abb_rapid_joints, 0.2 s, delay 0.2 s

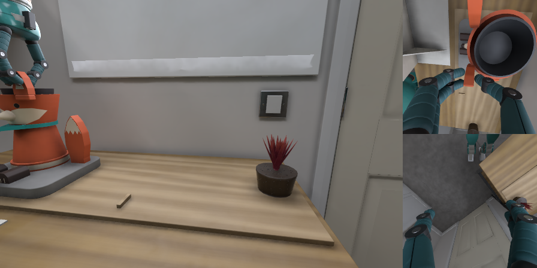R joints 127 58 -73 85 -58 111 152, 418 -135 407, 0 0 -100, 0 100 0, 126, tips 0 -75 146, 12 74 147, -12 74 147. L joints 82 133 -78 91 -66 97 17, 190 642 249, -6 -4 -100, 79 61 -8, 17, tips 0 17 144, 12 -17 145, -12 -17 145. Torso joints 479. Base. Head 46 13. Camera 173 67 225, 68 70 -22, 72 -70 0
T_ROB_R: MoveAbsJ [127.1,57.6,-73.5,84.5,-58.2,110.6,151.9], vmax, fine, tool0;
T_ROB_R: g_MoveTo 126.1;
T_ROB_R: Set_thumb [0.0,-74.9,145.6];
T_ROB_R: Set_index [11.5,73.6,146.7];
T_ROB_R: Set_middle [-11.5,73.6,146.7];
T_ROB_L: MoveAbsJ [81.7,133.1,-77.6,91.4,-65.8,97.4,16.9], vmax, fine, tool0;
T_ROB_L: g_MoveTo 16.8;
T_ROB_L: Set_thumb [0.0,17.0,143.9];
T_ROB_L: Set_index [11.5,-16.9,145.3];
T_ROB_L: Set_middle [-11.5,-16.9,145.0];
Set_torso [479.0];
Set_base [0.0,0.0,0.0];
Set_head [45.9,13.0];

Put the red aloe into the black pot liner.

T_ROB_L: MoveAbsJ [81.6,132.9,-76.4,90.8,-65.8,98.6,16.9], vmax, fine, tool0;
T_ROB_L: g_MoveTo 33.5;
T_ROB_L: Set_thumb [0.0,29.4,145.8];
T_ROB_L: Set_index [11.5,-28.0,147.1];
T_ROB_L: Set_middle [-11.5,-28.0,146.8];
Set_base [0.1,0.0,0.0];
Set_head [45.7,13.0];
